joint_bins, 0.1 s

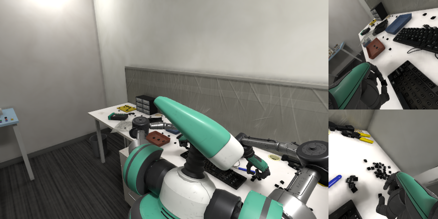R joints 138 21 -119 97 93 -99 143, 554 -124 87, 1 1 -100, 25 -97 -1, 10, tips 18 29 107, 17 65 108, 7 43 74, -10 40 66, -22 39 59. L joints 124 54 -104 108 69 -108 126, 551 295 83, 0 0 -100, -23 -97 0, 3, tips 18 -33 107, 18 -59 107, 7 -45 64, -10 -42 57, -22 -41 52. Torso joints 107. Base. Camera -287 -226 702, 72 61 -33, 64 -76 -1

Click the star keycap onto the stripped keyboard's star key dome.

128 129 128 129 128 128 128 26 128 128 128 128 128 128 128 128 128 128 128 128 128 128 128 128 127 128 128 128 127 129 1 128 128 128 128 128 128 128 128 128 128 128 128 128 128 128 128 129 140 120
